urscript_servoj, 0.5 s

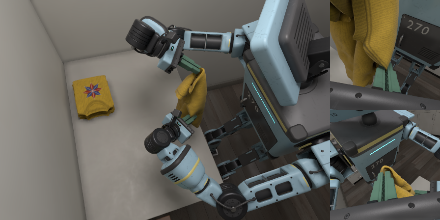R joints 98 29 -37 88 151 -113 -50, 369 -145 479, -77 51 -38, 56 83 -1, 2. L joints 90 7 -64 74 132 -101 -78, 371 -60 279, -84 -39 -38, -42 91 0, 3. Torso joints 447. Base. Camera 646 233 1053, -21 -40 -89, -95 30 8
servoj([1.7086, 0.4981, -0.6541, 1.5325, 2.6314, -1.9708, -0.8722]) # right
rq_move(249) # right
servoj([1.5777, 0.1183, -1.1188, 1.2923, 2.2985, -1.7654, -1.3699]) # left
rq_move(248) # left
set_torso([0.447])
set_base([0.000, 0.000, 0.0000])

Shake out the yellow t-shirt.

servoj([1.7372, 0.5232, -0.6544, 1.5147, 2.5679, -1.9514, -0.8516]) # right
rq_move(255) # right
servoj([1.5946, 0.2163, -1.0793, 1.3885, 2.2947, -1.7016, -1.2746]) # left
rq_move(243) # left
set_base([0.000, 0.000, 0.0001])
